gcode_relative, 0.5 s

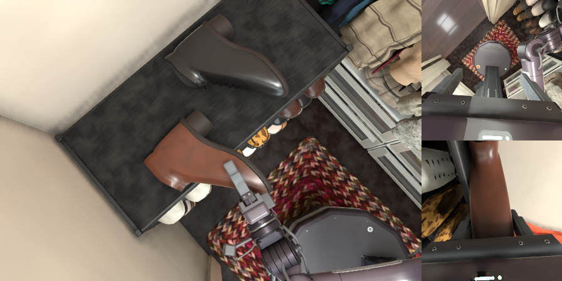R 475 -332 970, 55 -83 -8, 5 -7 100, 67. L 295 35 1170, 0 0 -100, 0 -100 0, 110. Camera 508 -280 1912, 1 -12 -99, -100 -7 -1

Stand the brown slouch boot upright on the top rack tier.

T1 G91 G1 X7.0 Y-5.5 Z25.2 A11.8 B-11.4 C-1.8 S56.7
